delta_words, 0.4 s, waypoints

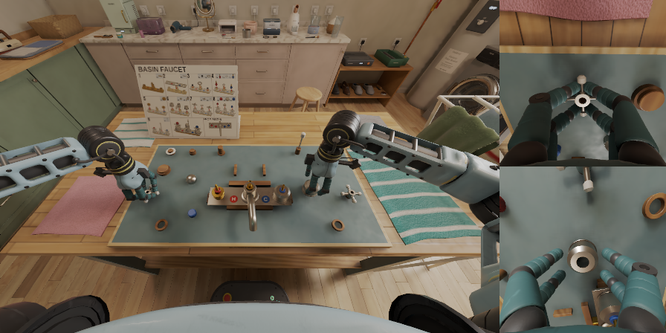R 213 465 305, 1 100 -1, -18 0 -98, 53, tips 18 -35 131, 19 34 131, -19 35 130, -19 -35 131. L -339 486 279, 0 100 0, 0 0 100, 2, tips 18 8 131, 19 -10 131, -19 -8 130, -19 10 130. Base. Head 0 51. Camera 535, 0 78 63, 100 0 0

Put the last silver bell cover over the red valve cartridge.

R down 23 tipaway 0 close 17t500508500i500490500m500490500r500510500 L right 0 close 2t500487494i500521489m500519490r500482491 B500500500
